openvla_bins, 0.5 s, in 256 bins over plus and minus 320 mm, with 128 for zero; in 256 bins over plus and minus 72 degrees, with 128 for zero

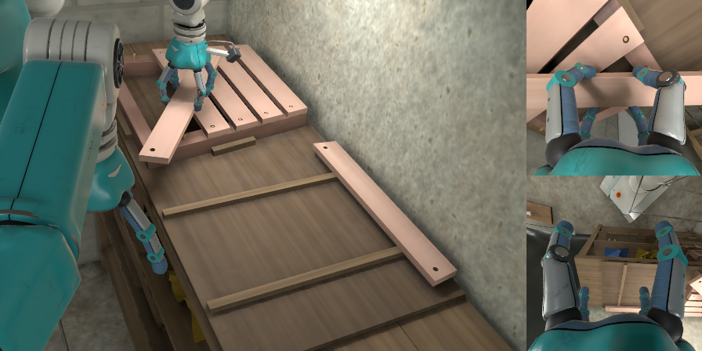R -177 73 616, -10 79 60, 28 -56 78, 126, tips 0 -73 123, 72 0 123, 0 72 123, -72 0 123. L -153 -160 1169, -11 78 61, 57 56 -61, 70, tips 0 41 123, 41 0 123, 0 -43 123, -42 0 123. Base. Camera 1508, 9 -79 -60

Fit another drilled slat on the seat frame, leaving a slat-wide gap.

128 128 128 128 128 128 255 128 128 128 128 128 128 128 128 128 128 128 128 96 111 147 132 89 98 113 128 128 128 128 128 128 128 128 128 128 128 128 128 128 128
